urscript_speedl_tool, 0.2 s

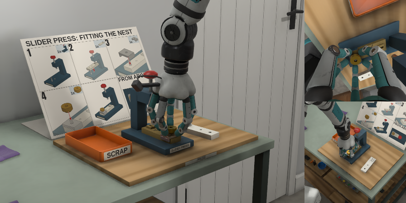R 46 405 1168, -7 99 8, 55 -3 83, 39, tips 0 -28 146, 26 -9 146, 16 23 146, -16 22 146, -26 -8 146. Base. Camera 475, 0 28 96, 100 1 0

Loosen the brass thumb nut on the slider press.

speedl(in_tool([0.000, -0.001, 0.001, 0.00, -0.02, 1.84]), a=5)
rq_move(191)
set_thumb([0.000, 0.000, 0.000])
set_index([-0.007, 0.001, -0.001])
set_middle([0.000, 0.000, 0.000])
set_ring([0.000, 0.000, 0.000])
set_little([0.007, 0.001, -0.001])
set_base([0.000, 0.000, 0.00])
